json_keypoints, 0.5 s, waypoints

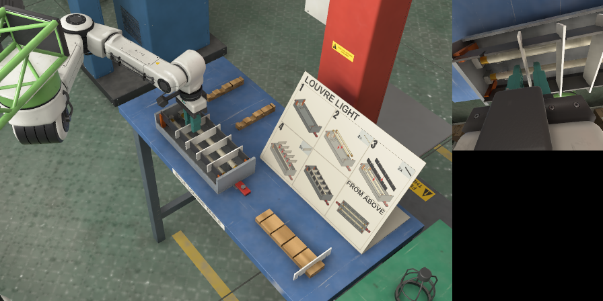R 685 -217 886, 0 0 -100, -52 -85 1, 22. Base. Camera -341 -747 2061, 61 25 -75, 37 -93 -1
{"arm": {"points": [685.6, -216.8, 1005.9, 696.0, -199.4, 885.8, 674.0, -235.3, 886.0]}, "base": [0.0, 0.0, 0.000]}

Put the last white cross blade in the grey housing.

{"arm": {"points": [667.5, -247.6, 1041.3, 678.1, -229.3, 921.3, 656.3, -265.3, 921.3]}, "base": [0.2, 0.0, 0.000]}
